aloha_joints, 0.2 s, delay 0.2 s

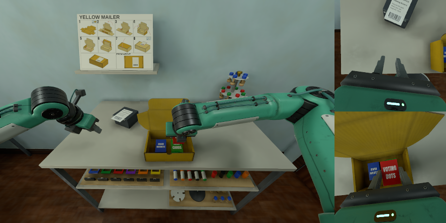R joints 101 28 -92 128 70 -91 99, 493 -49 920, 50 1 -87, 1 -100 0, 49. L joints 79 71 -60 131 78 -93 46, 497 321 951, 43 -1 -90, -19 -98 -8, 32. Torso joints 490. Base. Head 0 35. Camera 142 1 1298, 82 0 -58, 0 -100 0
[1.372, 1.232, -1.048, 2.294, 1.364, -1.630, 0.794, 0.29, 1.761, 0.488, -1.599, 2.230, 1.219, -1.596, 1.731, 0.44, 0.490, 0.000, 0.000, 0.000, -0.001, 0.610]

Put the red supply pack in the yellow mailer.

[1.372, 1.232, -1.049, 2.294, 1.363, -1.630, 0.794, 0.29, 1.697, 0.491, -1.650, 2.196, 1.125, -1.555, 1.712, 0.42, 0.490, 0.000, 0.000, 0.000, -0.004, 0.611]
